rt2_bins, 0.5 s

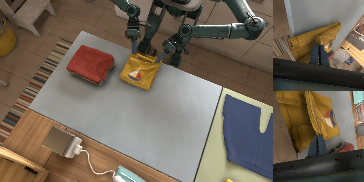R 523 -74 63, 67 34 -65, 69 0 72, 3. L 516 68 60, 67 -35 -66, 70 0 71, 4. Base. Camera 1072 168 978, -35 -13 -93, -42 91 2

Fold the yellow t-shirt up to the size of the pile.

0 114 127 116 129 118 128 255 115 128 116 127 116 128 253 128 128 128
